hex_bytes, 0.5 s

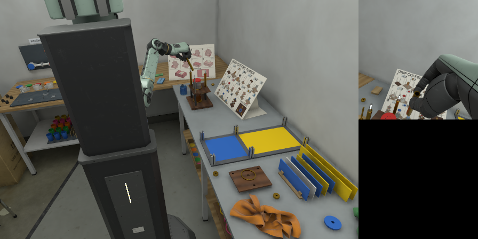R 12 506 1499, 34 82 45, 88 -45 16, 1, tips 21 42 148, 22 69 150, 9 54 76, -13 52 67. Base. Camera 885, -4 54 84, 100 7 0

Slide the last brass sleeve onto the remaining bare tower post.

7D075686A7CD8067D8FFF800800800800800800800800800800800800800800800
